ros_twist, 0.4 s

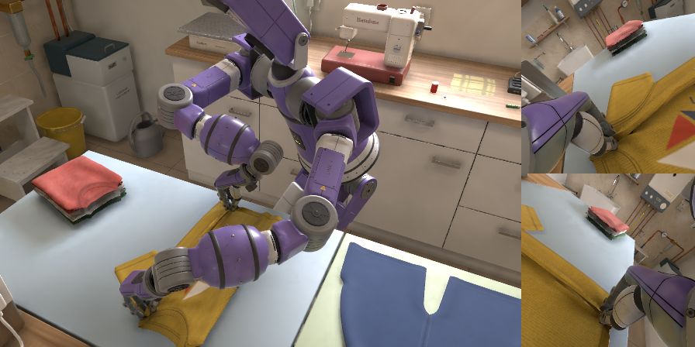R 318 55 17, 2 -2 -100, 52 -86 2, 0, tips 15 36 125, 21 48 125, 5 49 126, -13 47 122. L 633 244 17, 1 -2 -100, -52 85 -2, 0, tips 16 -36 125, 21 -50 126, 9 -51 126, -12 -47 122. Base. Camera 751 883 850, -43 -66 -61, -84 55 0

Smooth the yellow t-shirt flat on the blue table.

right_twist: {linear: {x: -0.005, y: 0.007, z: 0.016}, angular: {x: 0.03, y: 0.03, z: 0.00}}
right_gripper: {position: 0.000}
right_thumb: {thumb_x: 0.000, thumb_y: 0.000, thumb_z: 0.000}
right_index: {index_x: 0.000, index_y: 0.000, index_z: 0.000}
right_middle: {middle_x: 0.000, middle_y: 0.000, middle_z: 0.000}
right_ring: {ring_x: 0.000, ring_y: 0.000, ring_z: 0.000}
left_twist: {linear: {x: -0.002, y: 0.009, z: 0.015}, angular: {x: 0.04, y: 0.02, z: 0.00}}
left_gripper: {position: 0.000}
left_thumb: {thumb_x: 0.000, thumb_y: 0.000, thumb_z: 0.000}
left_index: {index_x: 0.000, index_y: 0.000, index_z: 0.000}
left_middle: {middle_x: 0.000, middle_y: 0.000, middle_z: 0.000}
left_ring: {ring_x: 0.000, ring_y: 0.000, ring_z: 0.000}
cmd_vel: {linear: {x: 0.000, y: 0.000}, angular: {z: 0.000}}
